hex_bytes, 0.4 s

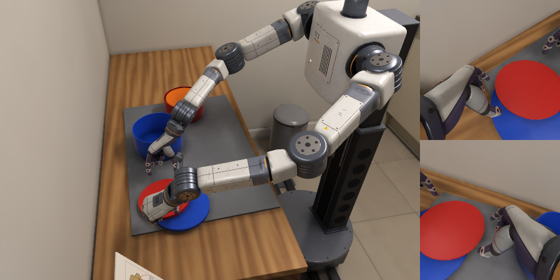R -179 873 871, 11 93 -36, -99 9 -8, 54, tips 15 0 124, 15 94 125, 6 43 74, -10 40 66, -21 39 59. L -161 864 676, 6 96 27, 99 -9 9, 54, tips 15 0 125, 15 -94 125, 6 -44 74, -10 -40 66, -22 -39 59. Base. Camera 935, -1 64 77, 100 1 0

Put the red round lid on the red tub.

7C27F693E80080080084A80084B8047FF7B38057FF7FD7E78017FF7DD7FA7FF7E87C77FB92580080080082B8007DF8008008278008008008008008008008057F87F4800800800
